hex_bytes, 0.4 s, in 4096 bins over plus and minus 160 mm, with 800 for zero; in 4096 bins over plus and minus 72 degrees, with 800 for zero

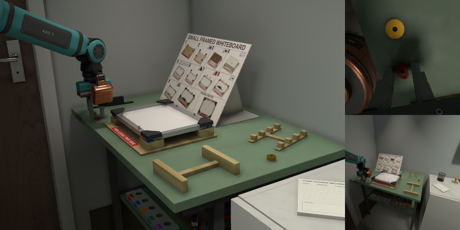R -285 437 1359, 0 100 0, 88 0 48, 27. Base. Camera 1258, -1 32 95, 100 5 0

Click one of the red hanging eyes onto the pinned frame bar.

80180280A800800800C1D800800800
